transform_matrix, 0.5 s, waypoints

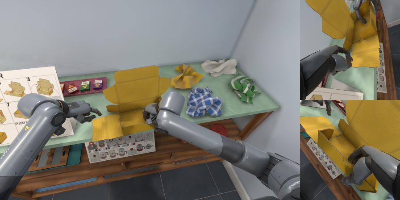R 488 -91 842, -11 2 -99, 94 34 -9, 58, tips 17 8 124, 27 83 125, 6 82 124, -16 85 121. L 530 196 875, 11 11 -99, -63 78 2, 0, tips 35 -77 94, 29 -109 121, 6 -40 65, -13 -38 59. Base. Camera 124 -15 1395, 67 -13 -73, -19 -98 0
right matrix: -0.334 0.936 -0.107 0.488 0.941 0.338 0.019 -0.091 0.054 -0.094 -0.994 0.842; gripper: 0.058; thumb: 0.017 0.008 0.124; index: 0.027 0.083 0.125; middle: 0.006 0.082 0.124; ring: -0.016 0.085 0.121
left matrix: -0.768 -0.631 0.108 0.530 -0.621 0.776 0.111 0.196 -0.154 0.018 -0.988 0.875; gripper: 0.000; thumb: 0.035 -0.077 0.094; index: 0.029 -0.109 0.121; middle: 0.006 -0.040 0.065; ring: -0.013 -0.038 0.059
base: 0.000 0.000 0.000

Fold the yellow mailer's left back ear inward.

right matrix: -0.332 0.930 -0.154 0.485 0.941 0.338 0.010 -0.092 0.061 -0.142 -0.988 0.826; gripper: 0.066; index: 0.027 0.088 0.125; middle: 0.006 0.093 0.127
left matrix: -0.744 -0.653 0.139 0.598 -0.642 0.757 0.119 0.182 -0.183 0.000 -0.983 0.868; index: 0.029 -0.110 0.121
